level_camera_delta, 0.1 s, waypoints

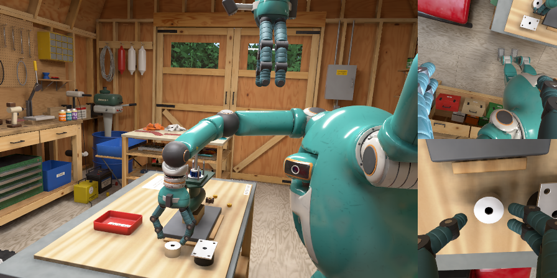R -83 418 791, -1 100 -2, 97 1 -24, 52, tips 0 -35 145, 12 34 147, -12 34 147. L 99 -19 542, 0 100 0, 4 0 100, 126, tips 0 75 145, 12 -74 147, -12 -74 147. Base. Camera 485, 1 17 99, 100 -5 0

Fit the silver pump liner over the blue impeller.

R500504500500500500499t500500500i500500500m500500500 L500500500500500500500 B500500500
